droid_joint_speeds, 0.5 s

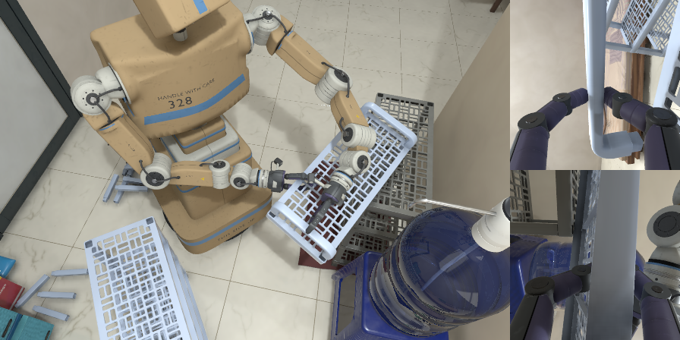R joints 36 -8 -65 69 14 -3 20, 498 183 661, 67 75 0, 0 0 100, 0, tips 0 3 139, 0 16 149. L joints 77 23 -66 53 -36 30 60, 628 51 729, 32 -91 -26, -29 16 -94, 10, tips 0 13 146, 0 -13 146. Torso joints 233. Camera 872 -267 1588, -47 29 -83, 54 84 -1

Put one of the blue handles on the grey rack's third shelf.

[0.00, 0.00, 0.00, -0.01, 0.00, 0.00, 0.00, 1.00, 0.000, 0.000, 0.000, 0.000, 0.000, 0.000, -0.33, 0.64, 0.36, 1.24, 0.29, -0.69, 0.35, 1.00, 0.000, -0.006, -0.002, 0.000, 0.012, -0.006, 0.001]
